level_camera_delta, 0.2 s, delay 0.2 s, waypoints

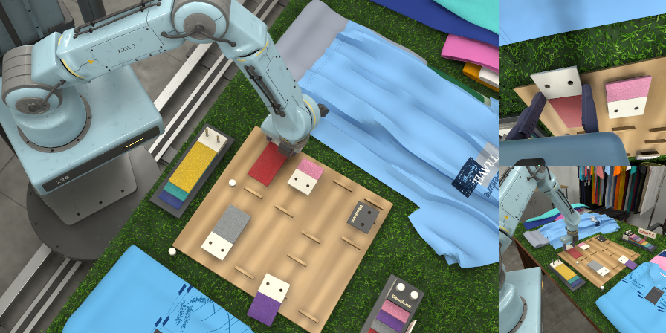R 136 1390 635, 4 100 6, 84 0 -55, 57. Base. Camera 2179, 2 92 39, 100 -2 0

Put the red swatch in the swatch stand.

R460440490500500500490 B500500500
